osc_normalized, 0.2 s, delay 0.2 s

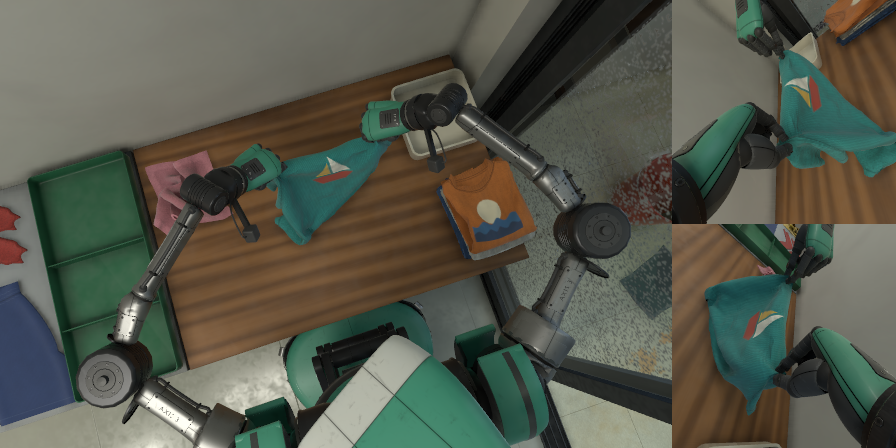R 586 -168 219, 16 -1 -99, 25 97 3, 0, tips 15 38 125, 17 52 126, 6 45 63, -10 43 56, -22 42 51. L 574 75 219, 17 -1 -99, -33 94 -6, 0, tips 16 -48 123, 16 -65 125, 7 -45 63, -10 -43 56, -22 -42 51. Base. Camera 282 23 1164, 16 -5 -99, -31 -95 0

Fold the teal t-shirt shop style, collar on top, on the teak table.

[0.046, 0.011, 0.240, 0.000, -0.107, -0.002, 1.00, 0.000, 0.000, 0.000, 0.000, 0.000, 0.000, 0.000, 0.000, 0.000, 0.000, 0.000, 0.000, 0.000, 0.000, 0.000, 0.055, 0.022, 0.235, -0.005, -0.118, 0.004, 0.99, 0.000, 0.000, 0.000, 0.000, 0.000, 0.000, 0.000, 0.000, 0.000, 0.000, 0.000, 0.000, 0.000, 0.000, 0.000, 0.000, 0.000, 0.000]
